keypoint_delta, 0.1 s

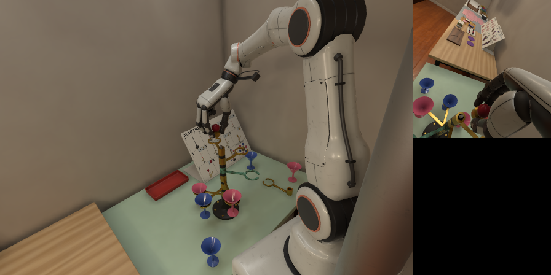R 0 385 754, 0 100 -1, -93 0 -38, 22, tips 22 43 177, 34 87 178, 9 86 178, -14 61 79, -31 60 72. Base. Camera 790, -4 48 88, 100 9 0

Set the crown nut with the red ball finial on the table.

R492496508487500492511500512t502512497i498492498m500495498r500500500l501500500 B500500500
